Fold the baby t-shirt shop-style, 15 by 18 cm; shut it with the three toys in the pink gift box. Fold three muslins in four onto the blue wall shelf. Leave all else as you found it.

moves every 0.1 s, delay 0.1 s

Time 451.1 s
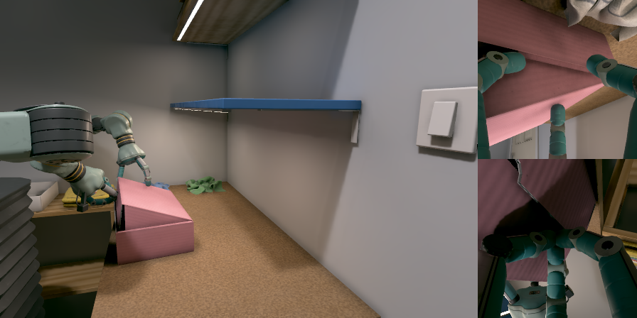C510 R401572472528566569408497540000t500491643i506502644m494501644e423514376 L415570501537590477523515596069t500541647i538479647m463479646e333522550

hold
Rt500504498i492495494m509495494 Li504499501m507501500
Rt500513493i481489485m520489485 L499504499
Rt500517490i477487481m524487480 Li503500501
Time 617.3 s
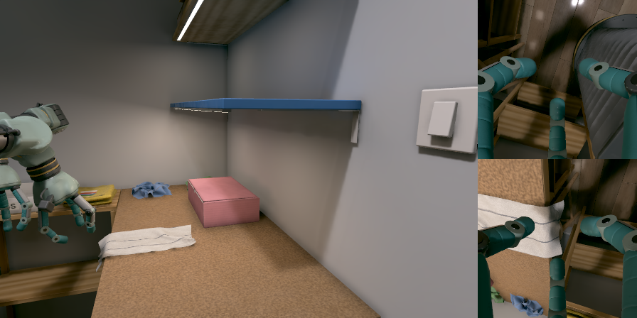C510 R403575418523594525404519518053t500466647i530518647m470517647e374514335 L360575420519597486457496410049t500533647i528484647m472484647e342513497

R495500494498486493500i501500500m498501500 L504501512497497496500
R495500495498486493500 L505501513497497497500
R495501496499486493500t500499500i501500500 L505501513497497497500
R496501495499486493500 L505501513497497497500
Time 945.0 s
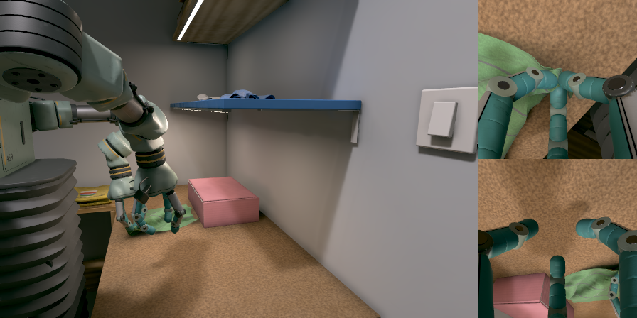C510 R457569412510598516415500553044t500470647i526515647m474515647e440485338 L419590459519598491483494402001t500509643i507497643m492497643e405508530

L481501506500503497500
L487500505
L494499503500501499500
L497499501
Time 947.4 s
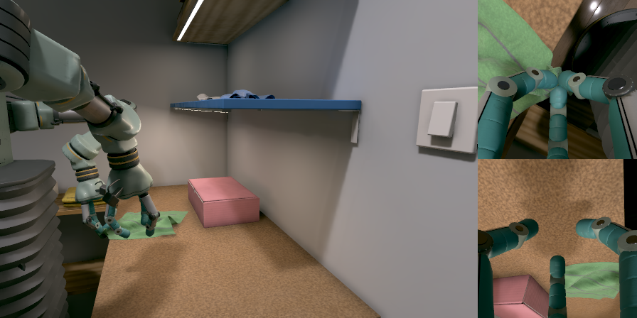C510 R444569408510598516415500553044t500470647i526515647m474515647e427485333 L399591457523597491479496402001t500509643i507497643m492497643e391509527

R499500506
R499502513499499501500
R499504525498499502500
R498506536497498502500i501500500
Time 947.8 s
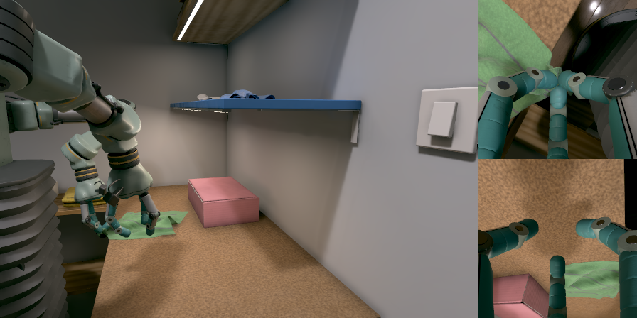C510 R444570410509598516415499552044t500470647i526515647m474515647e430485339 L398591457523597491479496402001t500509643i507497643m492497643e391509527

R498507543497498502500
R498508546497498503500t500499500
R498508547497498503500
R498509548497498503500i501501500m499500500e510506557
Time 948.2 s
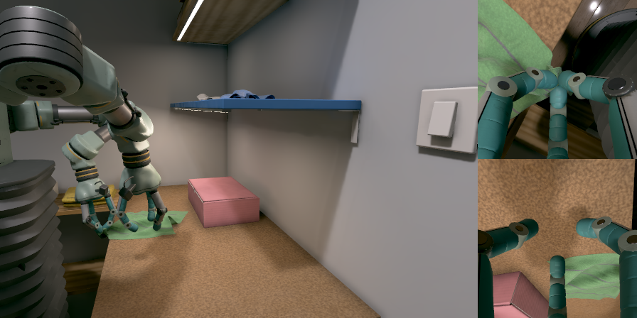C510 R444573427505599512414498550045t500469647i526515647m474515647e436487358 L398591457523597491479496402001t500509643i507497643m492497643e391509527

R498509548497498502500e507508557
R498508548497498502500e504511556
R498508547497498503500e501513554
R499508546497498503500t500499500m499501500e498514554
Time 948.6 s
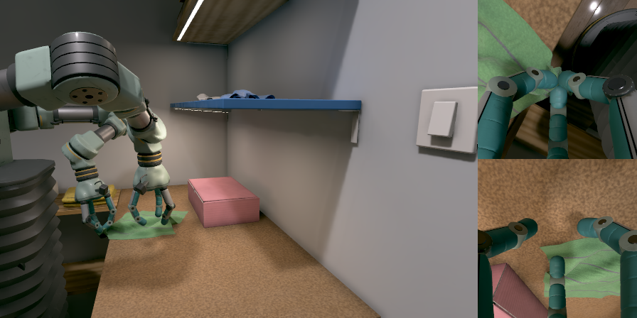C510 R443576443502600508413498548046t500469647i527516647m473515647e438489374 L398591457523597491479496402001t500509643i507497643m492497643e391509527

R499508544497498503500
R498507541497498502500
R498505532498498502500
R498503521
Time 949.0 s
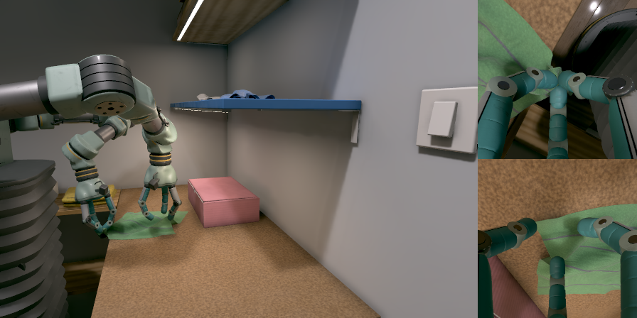C510 R443580460497600503411496546048t500468647i527516647m472516647e436493393 L398591457523597491479496402001t500509643i507497643m492497643e391509527

R499501509
hold
R500499499
hold
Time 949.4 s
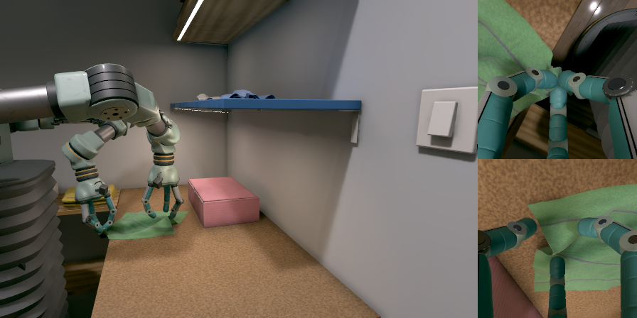C510 R443581466496600502411495545048t500468647i527516647m472516647e435495399 L398591457523597491479496402001t500509643i507497643m492497643e391509527

hold
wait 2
R500498498
hold
hold
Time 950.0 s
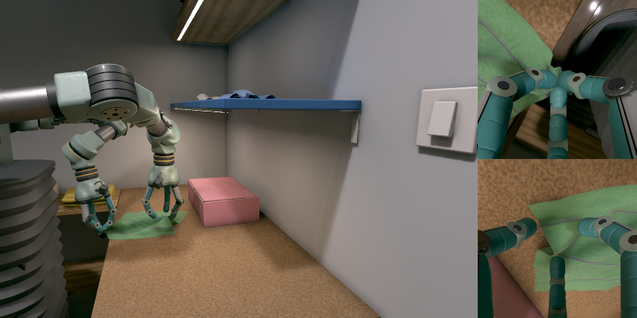C510 R443581465496600502411495545048t500468647i527516647m472516647e435496399 L398591457523597491479496402001t500509643i507497643m492497643e391509527

hold
R497506500501499502500
R496512501502497505500
R495517501503496507500
R496517501503497507500
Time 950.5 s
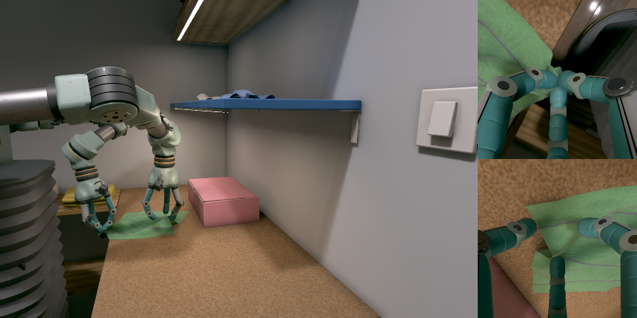C510 R442584466492600504410491543048t500468647i527516647m472516647e436500399 L398591457523597491479496402001t500509643i507497643m492497643e391509527

R495517501503497506500
R495515502503497506500
R496510501
R498503500501499502500
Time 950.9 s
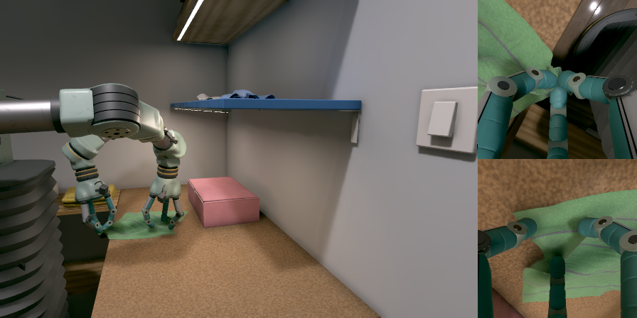C510 R441591467483598507410482539048t500468647i527516647m472516647e436507399 L398591457523597491479496402001t500509643i507497643m492497643e391509527

hold
hold
R499499499
R499500499
R499501499
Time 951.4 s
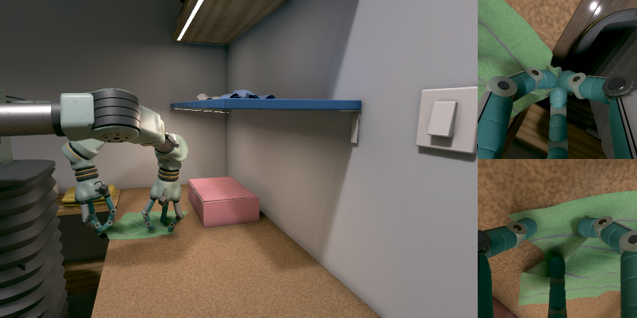C510 R441591467482598507410481538048t500468647i527516647m472516647e436507398 L398591457523597491479496402001t500509643i507497643m492497643e391509527

R499501499
R499502499
R499502499
R499502499
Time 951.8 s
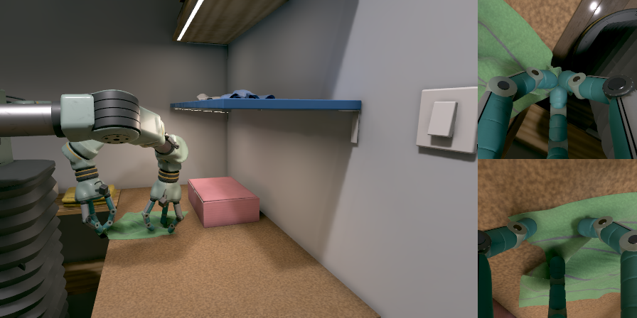C510 R441593467482598507410481538048t500468647i527516647m472516647e436508399 L398591457523597491479496402001t500509643i507497643m492497643e391509527

R499502499
R499502499
R499502499
R498502500
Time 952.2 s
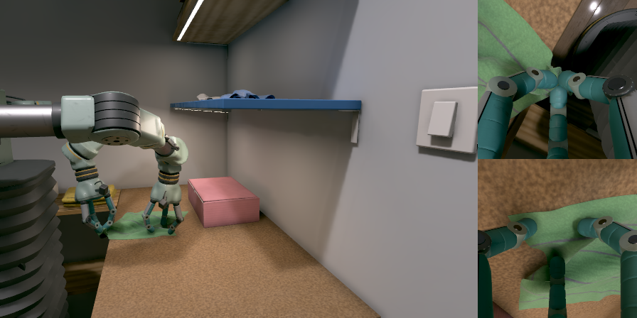C510 R441594467483598507410481539047t500469646i527516647m472516647e436508399 L398591457523597491479496402001t500509643i507497643m492497643e391509527

R499499499
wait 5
R498499500t500499501
R498500500
hold
R498502500
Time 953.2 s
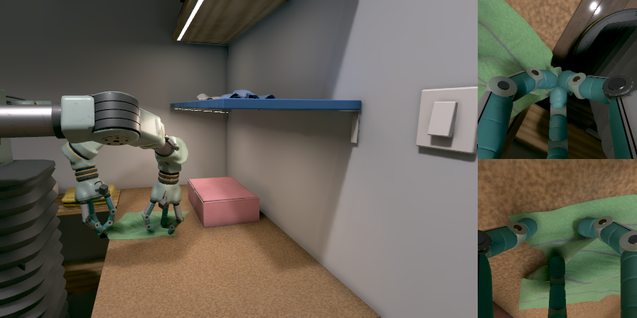C510 R441593467483598507410481539048t500468647i527516647m472516647e436508399 L398591457523597491479496402001t500509643i507497643m492497643e391509527

Rt500499500
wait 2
R498502498
R499502496
R500502492
R501502489t500498501
